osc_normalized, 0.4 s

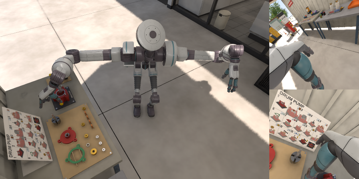R 616 -776 186, 3 -4 -100, 36 -93 4, 86, tips 21 -14 151, 22 129 153, 9 54 93. L 508 568 259, 0 0 -100, -100 0 0, 119, tips 21 14 152, 30 -130 154, 6 -130 154. Base. Camera 1401 -158 1230, -66 1 -75, 2 100 0

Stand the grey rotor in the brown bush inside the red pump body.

[0.023, 0.003, -0.003, 0.000, 0.000, 0.000, -0.07, 0.000, 0.105, 0.009, -0.005, -0.083, 0.015, 0.000, 0.000, 0.000, 0.000, 0.000, 0.000, 0.000, 0.000, 0.000, -1.00, 0.000, 0.000, 0.000, 0.000, 0.000, 0.000, 0.000, 0.000, 0.000, 0.000, 0.000, 0.000]
